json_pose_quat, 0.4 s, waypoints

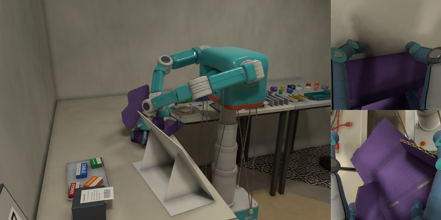R 367 -69 879, -46 -39 -79, 62 50 -61, 126, tips 0 -82 118, 82 0 117, 0 78 122, -81 0 118. L 578 87 857, 22 -25 -94, 97 -3 23, 78, tips 0 45 123, 45 0 123, 0 -46 123, -45 0 123. Base. Camera 888 1508 1538, -28 -90 -34, -95 31 -1
{"right": {"position": [0.367, -0.069, 0.879], "rotation": [0.131, -0.408, -0.855, 0.293], "gripper": 0.126, "thumb": [0.000, -0.082, 0.118], "index": [0.082, 0.000, 0.117], "middle": [0.000, 0.078, 0.122], "ring": [-0.081, 0.000, 0.118]}, "left": {"position": [0.578, 0.087, 0.857], "rotation": [0.166, 0.718, 0.676, -0.005], "gripper": 0.078, "thumb": [0.000, 0.045, 0.123], "index": [0.045, 0.000, 0.123], "middle": [0.000, -0.046, 0.123], "ring": [-0.045, 0.000, 0.123]}, "base": [0.000, 0.000, 0.000]}

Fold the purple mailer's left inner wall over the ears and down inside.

{"right": {"position": [0.367, -0.072, 0.870], "rotation": [0.136, -0.410, -0.847, 0.309], "middle": [0.000, 0.094, 0.104], "ring": [-0.080, 0.000, 0.118]}, "left": {"position": [0.583, 0.083, 0.859], "rotation": [0.210, 0.711, 0.670, -0.008], "gripper": 0.076, "index": [0.046, 0.000, 0.123], "middle": [0.000, -0.044, 0.123]}}
